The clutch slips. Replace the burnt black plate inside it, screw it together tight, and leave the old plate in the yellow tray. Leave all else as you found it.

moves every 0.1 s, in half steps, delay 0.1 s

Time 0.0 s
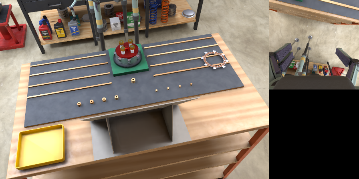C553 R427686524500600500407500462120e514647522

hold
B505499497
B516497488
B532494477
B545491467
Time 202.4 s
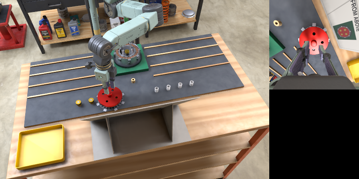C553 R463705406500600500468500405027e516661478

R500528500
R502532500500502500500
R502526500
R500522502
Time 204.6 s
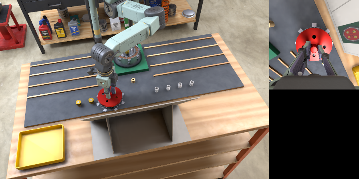C553 R464715407500600500467500405021e518665478

R502450510
R506444524
R513450546500504498500
R523458566502510498500
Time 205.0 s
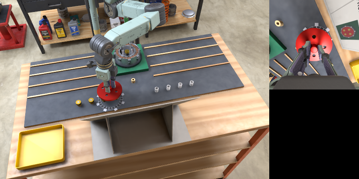C553 R464705410500600499467499406021e519661480

R526460585502512500500
R530458595502512502500
R530458601502512500500
R530464603502512500500
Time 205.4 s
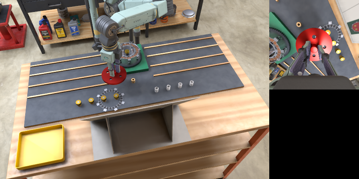C553 R471696431500600499458499409021e531656495

R532472607502512500500
R534478609502512500500
R534486607502510500500
R532494603502510500500e542508581
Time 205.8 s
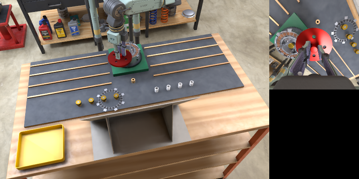C553 R477691453500600499451499413021e541656511

R528498595502510500500
R524500583502510500500
R519500558
R513500538504504500500
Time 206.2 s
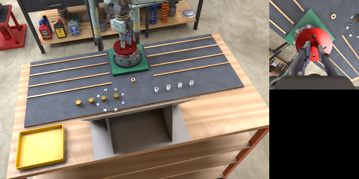C553 R482691468500600499446499416021e547658523

R506500518
hold
hold
R500498500
hold
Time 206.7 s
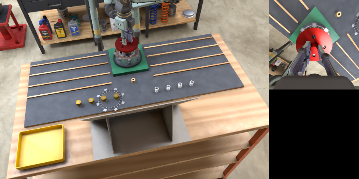C553 R483691472500600500445501416021e548659526

R500504500
R500508500
R500510500
R500510500
R500510500
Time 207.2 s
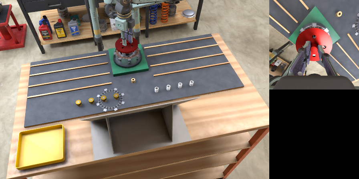C553 R483693472500600500445501416021e549660526

R502510500
R502512500
R500512500
R500510500
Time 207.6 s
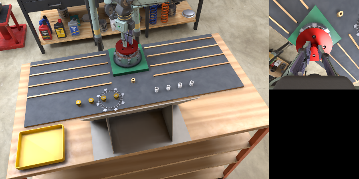C553 R483695472500600500445501416021e549662527

R500510500
R500510500
R500510500
R500510500
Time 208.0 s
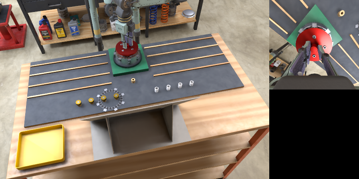C553 R483698472500600500445501416021e550663526

R500510500
R500510500
R500510500e504500508
R500510502e500490512
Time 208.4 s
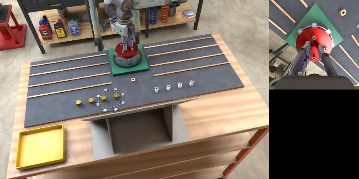C553 R483700472500600500445501416021e550664527

R500508502e500488514
R500504500e500492508
hold
R500498500500500500500
